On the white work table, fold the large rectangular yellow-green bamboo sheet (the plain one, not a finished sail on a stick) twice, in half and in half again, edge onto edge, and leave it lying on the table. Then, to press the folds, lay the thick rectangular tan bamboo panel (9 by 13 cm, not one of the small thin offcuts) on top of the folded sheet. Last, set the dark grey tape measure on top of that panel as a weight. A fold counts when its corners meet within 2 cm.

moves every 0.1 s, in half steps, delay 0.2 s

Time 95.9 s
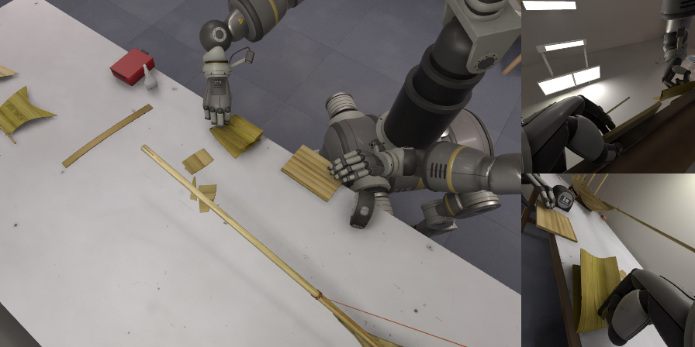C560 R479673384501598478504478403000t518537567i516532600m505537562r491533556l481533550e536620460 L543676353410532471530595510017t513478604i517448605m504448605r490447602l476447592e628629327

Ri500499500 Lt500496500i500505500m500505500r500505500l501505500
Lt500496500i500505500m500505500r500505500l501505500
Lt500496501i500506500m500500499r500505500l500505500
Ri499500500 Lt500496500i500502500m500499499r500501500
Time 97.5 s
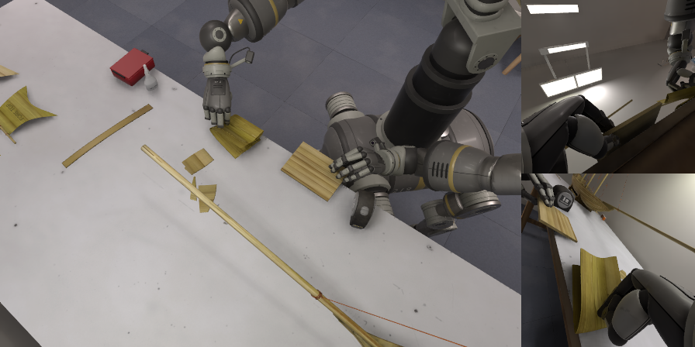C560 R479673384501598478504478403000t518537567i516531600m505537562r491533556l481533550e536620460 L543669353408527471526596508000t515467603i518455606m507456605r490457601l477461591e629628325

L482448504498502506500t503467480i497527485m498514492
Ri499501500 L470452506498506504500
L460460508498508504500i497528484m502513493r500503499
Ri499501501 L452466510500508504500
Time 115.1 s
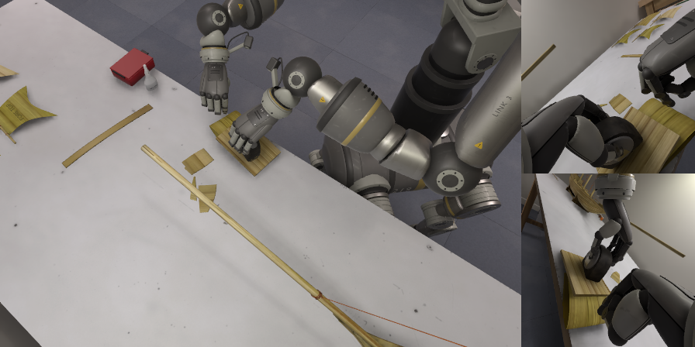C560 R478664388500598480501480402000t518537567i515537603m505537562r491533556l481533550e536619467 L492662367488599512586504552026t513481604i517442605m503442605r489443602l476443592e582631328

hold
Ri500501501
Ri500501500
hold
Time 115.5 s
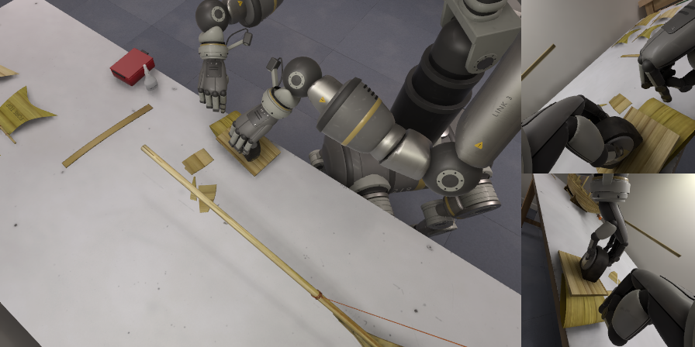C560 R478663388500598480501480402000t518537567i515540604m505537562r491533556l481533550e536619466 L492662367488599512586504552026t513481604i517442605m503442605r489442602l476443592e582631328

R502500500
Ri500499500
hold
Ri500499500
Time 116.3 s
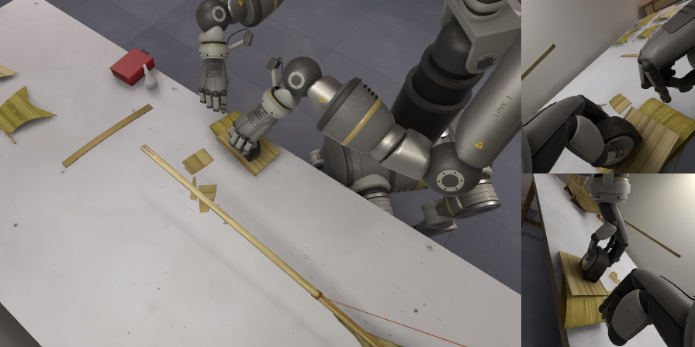C560 R478663388500598480501480402000t518537567i515539604m505537562r491533556l481533550e536619467 L492662367488599512586504552026t513481604i517442605m503442605r489442602l476443592e582631328

Ri500501500 L502500498506500504500
Ri500501500 L502500498506500506500e510498488
Ri499503501 L502500498504500504500
Ri499503501 L502500498
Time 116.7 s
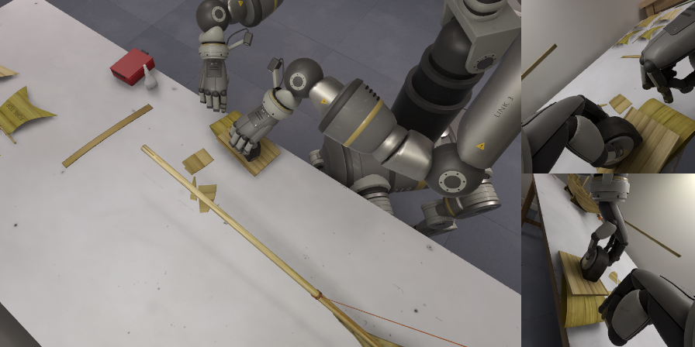C560 R478663388500598480501480402000t518537568i515537604m505537562r491533556l481533550e536619467 L492661367486598515585505552026t513481604i517442605m503442605r489442602l476443592e584630327

Ri499503501 Lt499461481r501506498l501504499
Ri500501500
Ri500501500
hold
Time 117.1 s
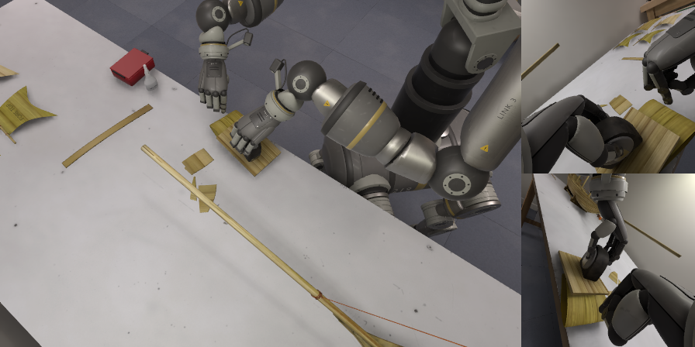C560 R478663388500598480501480402000t518537567i515538604m505537562r491533556l481533550e536619467 L492661366485598515585505552026t512481604i517443605m503442605r489443602l476443592e584630326

hold
Ri500501500
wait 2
R492506508i500501500 L502502498
R486512514 L506502494
R484520516 L510504490
R486526514i500501500 L510504490500500502500
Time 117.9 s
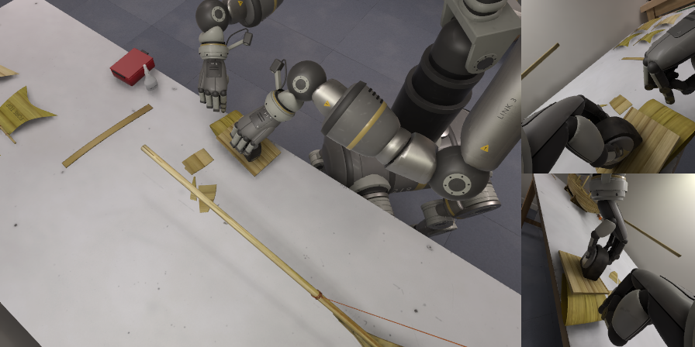C560 R476665390500598480501480402000t518536568i515537603m505537562r491533556l481533550e535618466 L493661366485598515585505552026t512481604i517443605m503442605r489443602l476443592e585630326

R490528508 L510504490
R496530502 L508504492l500503500
R500530498 L504506494502500502500
R502526498 L502508498504500502500
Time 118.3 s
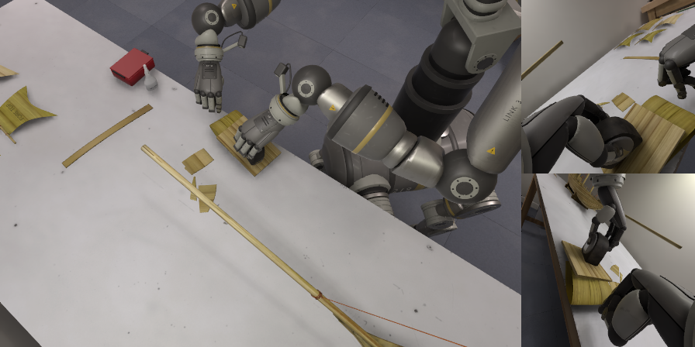C560 R474670392500598480501480402000t518536568i515537603m505537562r491533556l481533550e535618464 L495662364484598515585506552026t512481604i517443605m503442605r489443602l476443592e588630324

R504514496
R506504492
R506500490
R506500490
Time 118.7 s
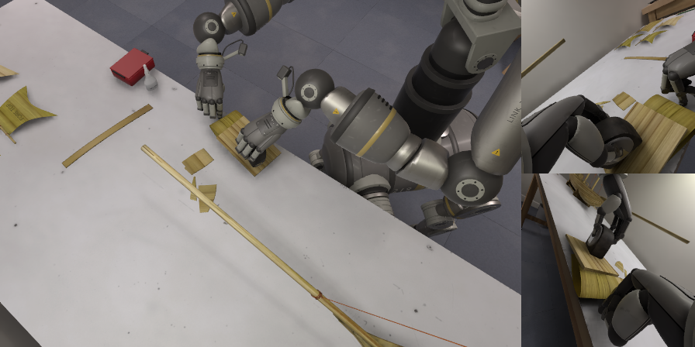C560 R475674391500598480501480402000t518536568i515537603m505537562r491533556l481533550e536619463 L495662363483597517585506552026t512481604i517443605m503443605r489443602l476443592e589630323

R508500488
R510500486
R508500488i499503501
R508500488
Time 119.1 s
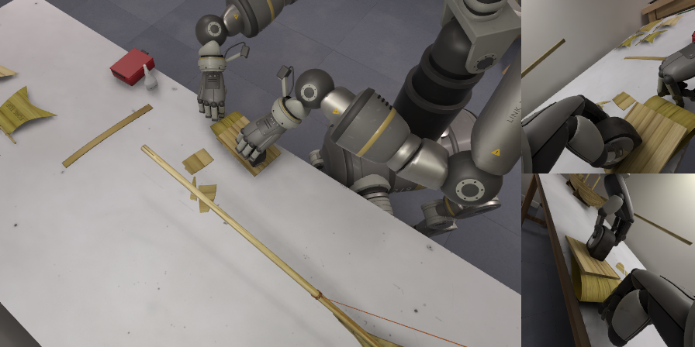C560 R476674389500598480501480402000t518536568i515536603m505537562r491533556l481533550e536620462 L495662363483597517585506552026t512481604i517443605m503443605r489443602l476443592e589630323

R508500488i499504502
R506500490
R504500494i499505502
R502502496i498508502 Lt501461481i500521492r500505499l500504499
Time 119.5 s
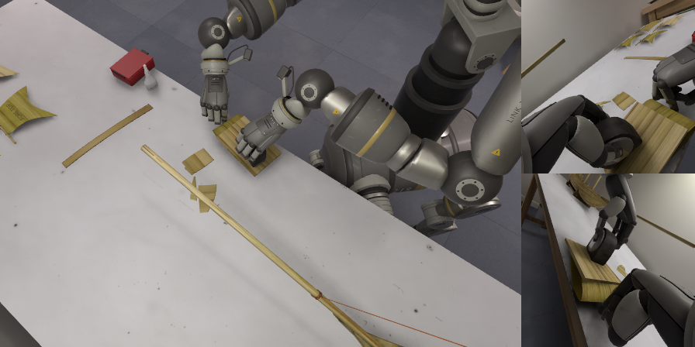C560 R478674386500598480501480402000t518537568i515537603m505537562r491533556l481533550e537620462 L495662363483597517585506552026t511481604i517443605m503443605r489443602l476443592e589630323

hold
Ri498506502
R500500500i498507502
R494498506
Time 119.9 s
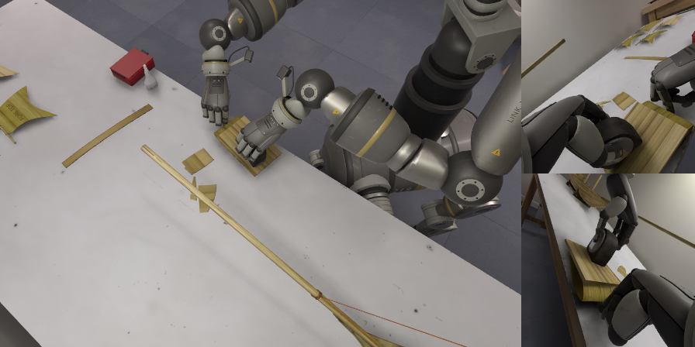C560 R478674386500598480501480402000t518537567i515540604m505537562r491533556l481533550e537620461 L495662363483597517585506552026t512481604i517443605m503443605r488443602l475443592e589630323

R490496514i499505501 L500504498
R486492520i499502500
R488488524i501496499 L500502500
R492472528i501494499
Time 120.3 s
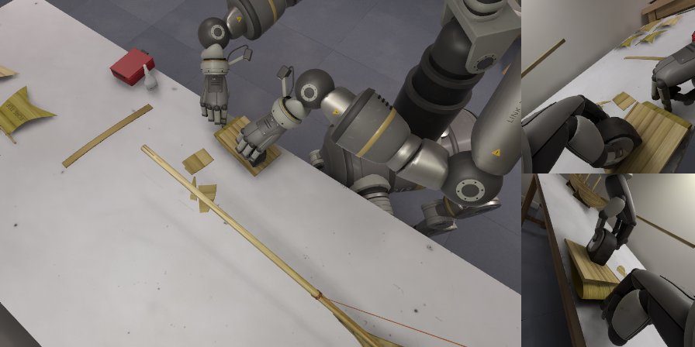C560 R477673389500598480501480402000t518537567i514545606m505537562r491533556l481533550e536619463 L495662363483597517585506552026t512481604i517443605m503443605r488443602l475443592e589630323

R498458532 L502502500502500502500
R502448538i500498499 L502500500t502460481m502510497
R504446542
R505442552
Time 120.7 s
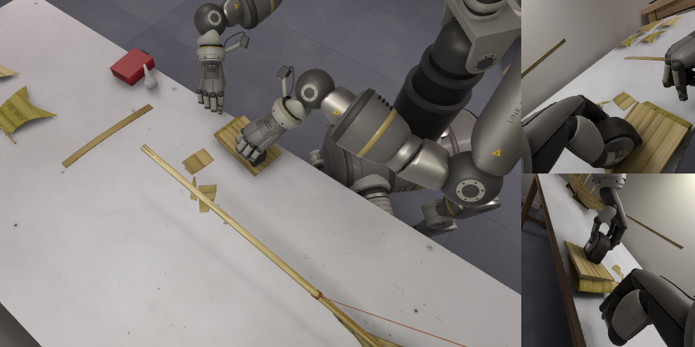C560 R476665395500598480501480402000t518537567i515540604m505537562r491533556l481533550e536618471 L495662363482597517585507552026t512481604i517443605m503443605r488443602l475443592e589630323

R505438562
R505440568
R505444564
R504460548
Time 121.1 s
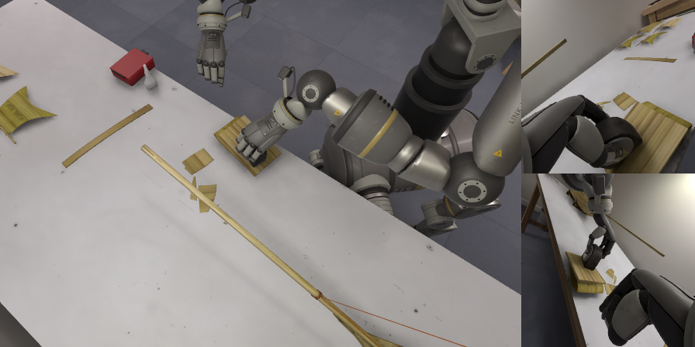C560 R477653407500598480501480402000t518537567i514540604m505537562r491533556l481533550e538615484 L495662363482597518585506552026t512481604i517443605m504443605r488443602l475443592e589630323

R502474530
R500490514
hold
R500500500
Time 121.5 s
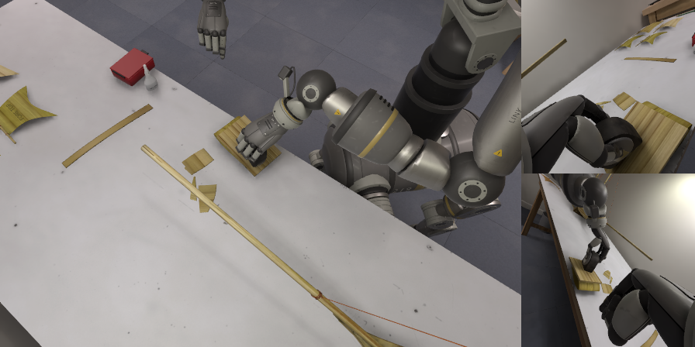C560 R478645416500598480501480402000t518537567i514540604m505537562r491533556l481533550e539613490 L495662363482597518585506552026t512481604i517443605m504443605r488443602l475443592e589630323

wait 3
L500500500t502463483i501519493m499509497l502504500
L500498500t500470488i501515495m499506498r500504499l502503500
L498500500t499478494i500510497m500504499r500503499l501502500
L498500500t499492499i499503500m501502500r500501500l500501500
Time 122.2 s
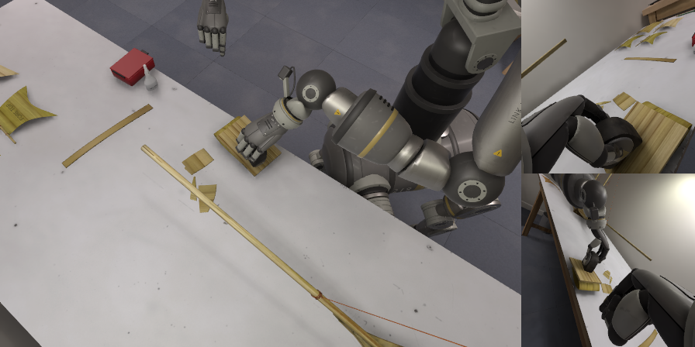C560 R478645416500598480501480402000t518537567i514540604m505537562r491533556l481533550e539613490 L495662363482597518585506552026t512481604i519443605m503443605r488443602l476443592e589630323

Lt500499500i499500500m501500500r500499500l499500500
Lt500499500i499499500m501499500l499499500
L500500500t500499500i499499500r500499500
Lt500500499i499499500m500499500r500498500l500498499
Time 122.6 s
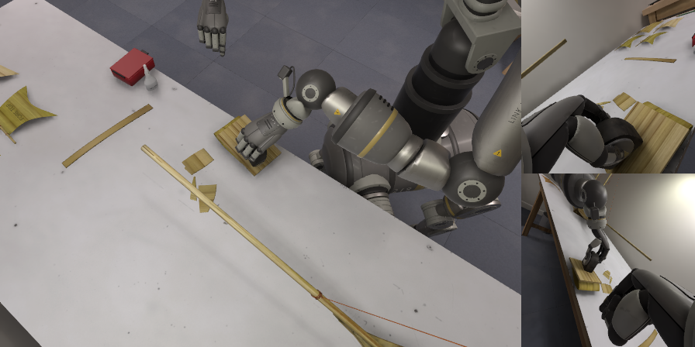C560 R478645416500598480501480402000t518537567i514540604m505537562r491533556l481533550e539613490 L495662363482597518585506552030t512484605i517442605m504442605r488442602l475442592e589630323

Lt500501499i500497500m500497500r500497500l500497499
Lt500504499i500494500m500495500r500495500l500493500
Lt501503500i501495500m499496500r501496500l501493500
Lt501501500i501498500
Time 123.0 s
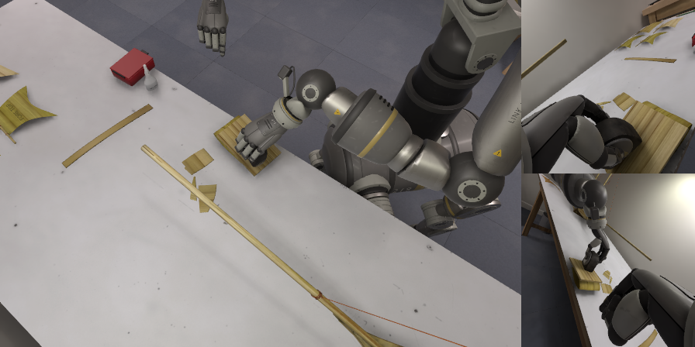C560 R478645416500598480501480402000t518537567i514540604m505537562r491533556l481533550e539613490 L495662363482597518585506552034t512486604i517439605m504439605r488439602l475439591e589630323

Li501499500m499498500r501498500l501497500
Lt500502501i500497500m500496500r501496500l501496500
hold
Lt500502500i500497500r500497500
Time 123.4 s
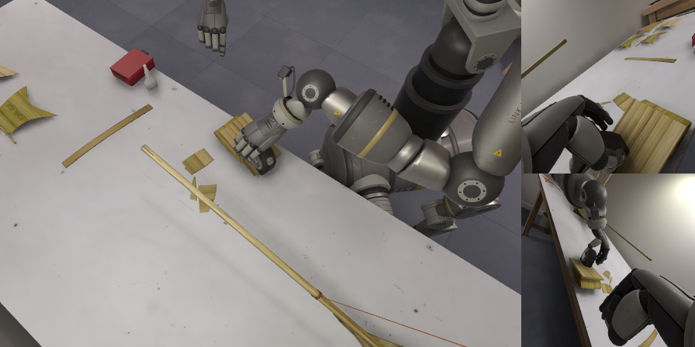C560 R478645416500598480501480402000t518537567i514540604m505537562r491533556l481533550e539613490 L495662363482597518585506552040t512487604i518435605m503435606r489435602l476433592e589630323

Ll500499500
hold
Lt500501500i500499500m500499500r500499500l500499500
Lt500504500i500495500m500495500r500495500l501498500
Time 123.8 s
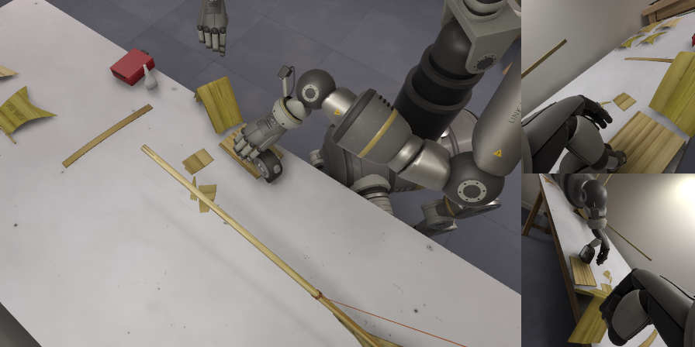C560 R478645416500598480501480402000t518537567i514540604m505537562r491533556l481533550e539613490 L495662363482597518585506552044t512489604i518433605m504433606r489432602l477430592e589630323

hold
Li500497500
hold
Ll499499500
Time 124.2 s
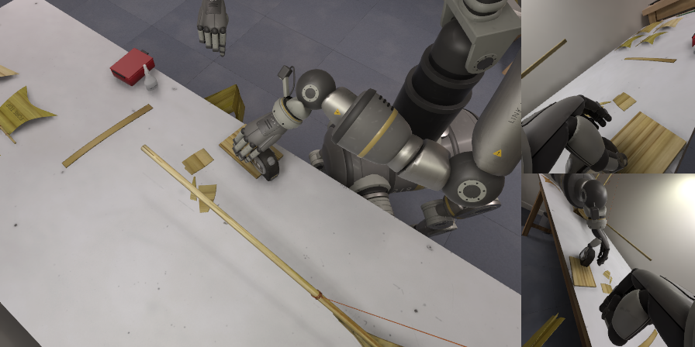C560 R478645416500598480501480402000t518537567i514540604m505537562r491533556l481533550e539613490 L495662363482597518585506552052t512493604i518428605m504428606r489428602l478428592e589630323

Lt500502500i500499500m500499500r500499500l499497500
Lt500505500i500495500m500496500r500496500l499494499
Lt500507500i500493500m500494500r500494500l500493498
hold
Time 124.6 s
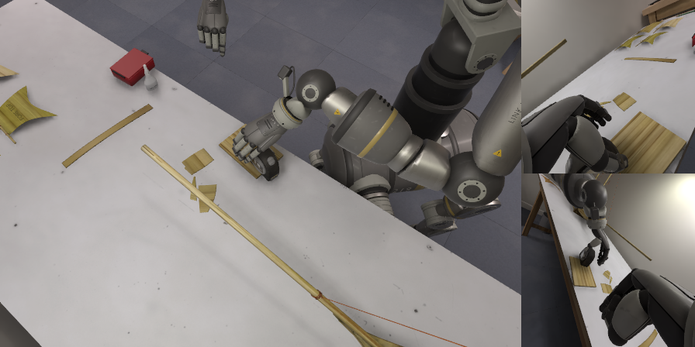C560 R478645416500598480501480402000t518537567i514540604m505537562r491533556l481533550e539613490 L495662363482597518585506552055t512494604i518427605m504427606r489426602l477425591e589630323

Ll500498499
Ll500499500
L500498500
L502490498
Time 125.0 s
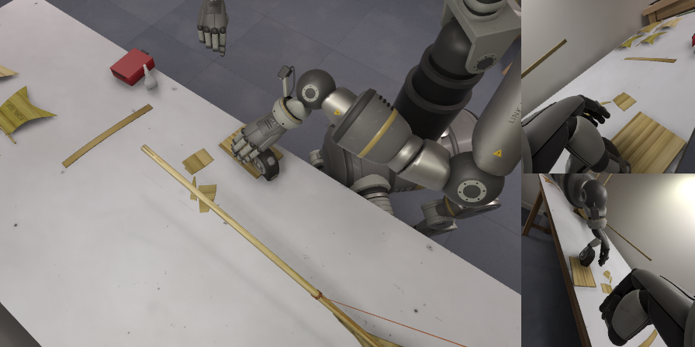C560 R478645416500598480501480402000t518537567i514540604m505537562r491533556l481533550e539613490 L495662363482597518585506552066t512500604i518421605m504422606r489422602l477420590e589630323

L504480496
L506470494
L508464494
L508462494
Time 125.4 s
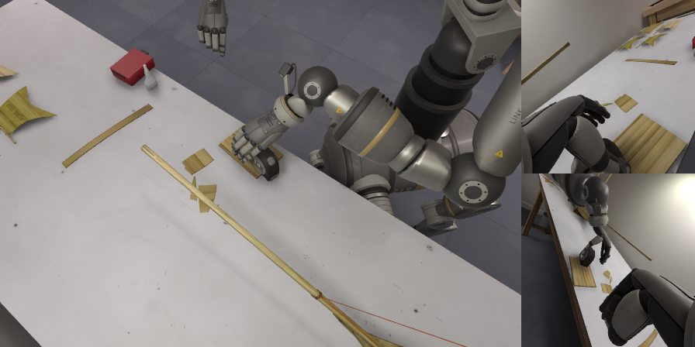C560 R478645416500598480501480402000t518537567i514540604m505537562r491533556l481533550e539613490 L496658362482597518585506552066t512500604i518421605m504422606r489421602l477420590e589629322

L508462492e494490486
L510462492e496490484
L514462492e498490486
L524456492e504490484
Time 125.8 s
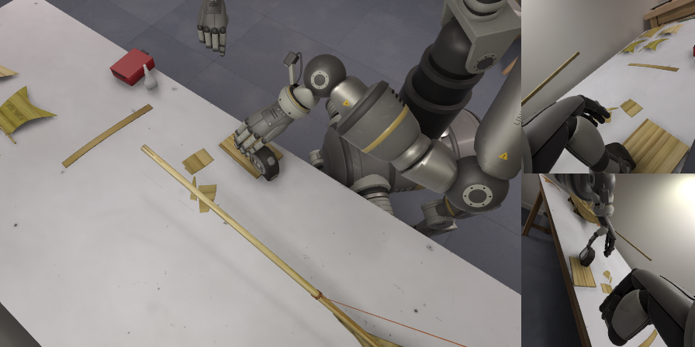C560 R478645416500598480501480402000t518537567i514540604m505537562r491533556l481533550e539613490 L498649361482597518585506552066t512500604i518421605m504422606r489421602l477420590e589627319

L532448490e508488480
L538446488
L540448488
L530460490
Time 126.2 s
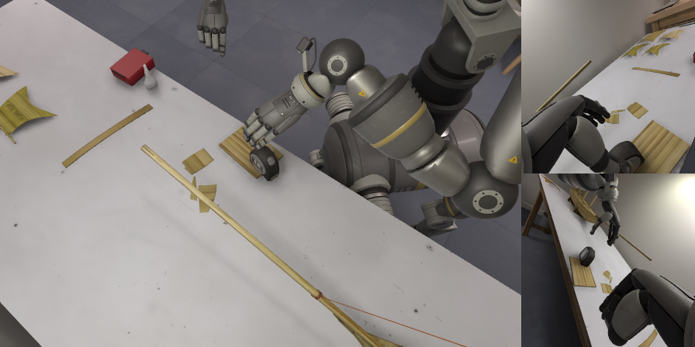C560 R478645416500598480501480402000t518537567i514540604m505537562r491533556l481533550e539613490 L505638359482597518585506552066t512500604i518421605m504422606r489421602l477420590e590625315

L518476494
L508490498
hold
hold
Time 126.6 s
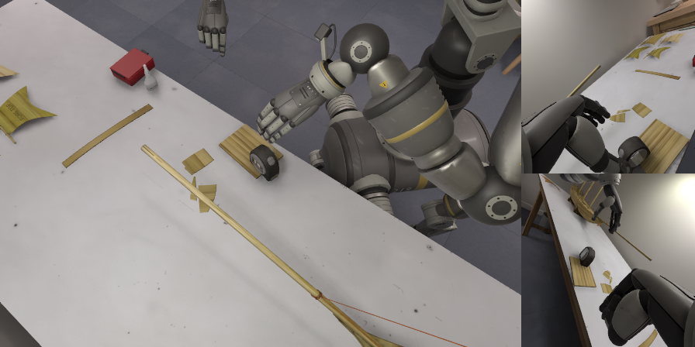C560 R478645416500598480501480402000t518537567i514540604m505537562r491533556l481533550e539613490 L509632357482597518585506552066t512500604i518421605m504422606r489421602l477420590e592624312

L500500500
hold
hold
hold
L502498500
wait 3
R490502496502504502500 L496492494498504502500
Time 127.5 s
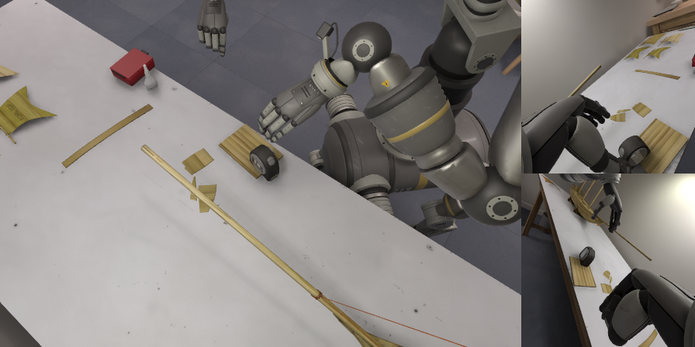C560 R478645416500598480501480402000t518537567i514540604m505537562r491533556l481533550e539613490 L510632357482597518585506552066t512500604i518421605m504422606r489421602l477420590e592624312

R476504490504508506500 L492482486496512504500
R456508480508512510500 L484468474494520508500
R440510473512518516500 L480458464492526512500
R428512469516522518500 L478454462492530514500
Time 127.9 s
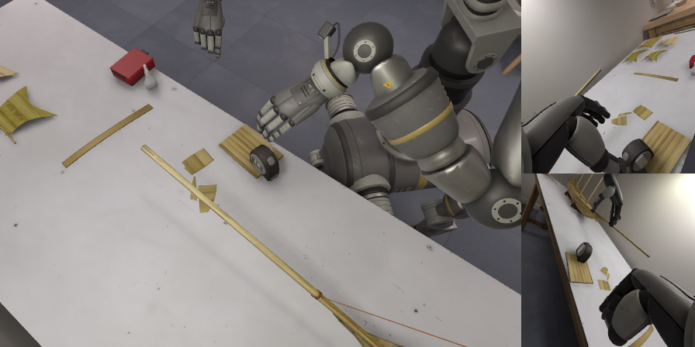C560 R472646414495598483497483402000t518537567i514540604m505537562r491533556l481533550e536612487 L508628354480597517589511544066t512500604i518421605m504422606r489421602l477420590e592620308

R424514469516524520500 L478452462492532514500
R426512469514522520500 L478452462492532514500e511440444
R434512471514520518500 L478454464492530514500e513438448
R450508479510516514500 L478456464492530514500
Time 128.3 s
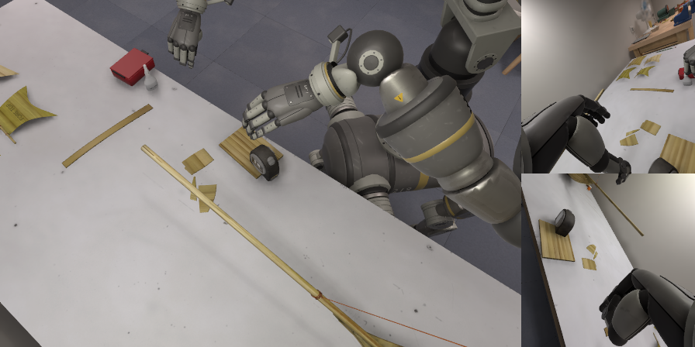C560 R456649408480598497482493402000t518537567i514540604m505537562r491533556l481533550e530610477 L502618346474595516595522521066t512500604i518421605m504422606r489421602l477420590e594609296

R470504488506510510500 L480454462490532514500
R486502496 L480454462490532514500
R496500498502502502500 L478456464492530514500
L478456464492530512500
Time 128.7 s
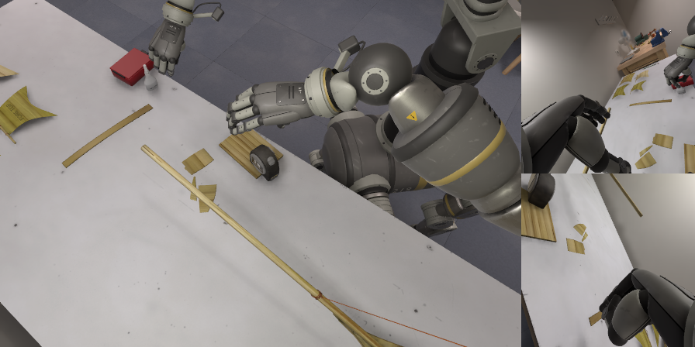C560 R448650405473596504474497403000t518537567i514541604m505537562r491533556l481533550e527608470 L498608338468593516594533496066t512500604i518421605m504422606r489421602l477420590e597595286

L478454462492530512500
R500500500 L478452462492530514500
L478456464492530514500
L484466470494524510500
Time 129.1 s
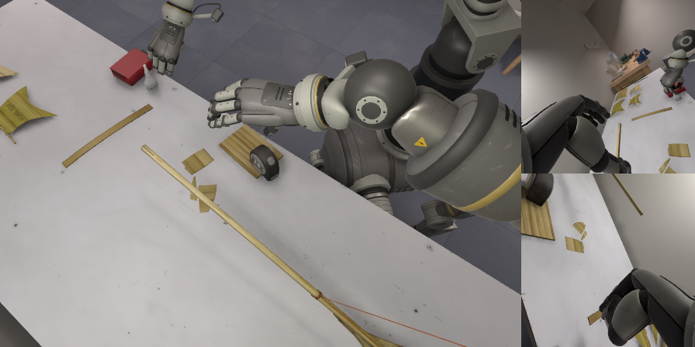C560 R448650405473596505474497404000t518537567i514541604m505537562r491533556l481533550e527608470 L492596329462590519586542470066t512500604i518421605m504422606r489421602l477420590e598582281

L488476480496516506500
L494488492
hold
L500500500500500502500
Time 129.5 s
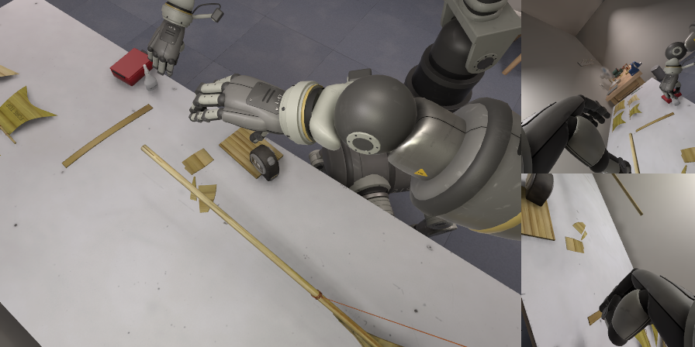C560 R447650405473596505474497404000t518537567i514541604m505537562r491533556l481533550e527608470 L489592325460589520580545461066t512500604i518421605m504422606r489421602l477420590e597579280

hold
hold
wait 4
Re502508498
hold
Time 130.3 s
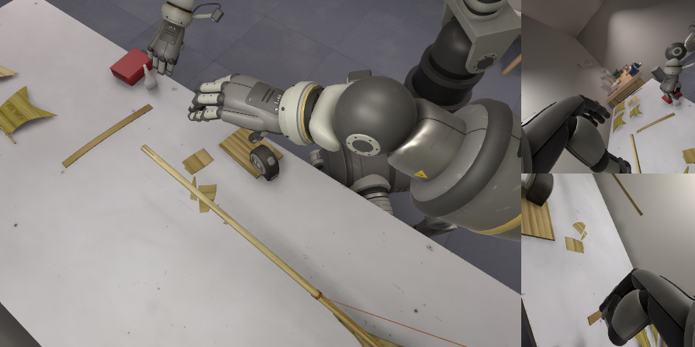C560 R447650405473596505474497404000t518537567i514541604m505537562r491533556l481533550e527608470 L489592325459589520580545461066t512500604i518421605m504422606r489421602l477420590e597579280

Re498510504 L500498500e498500498
R498496500 Le498500496
hold
Re496510506 Le498502496
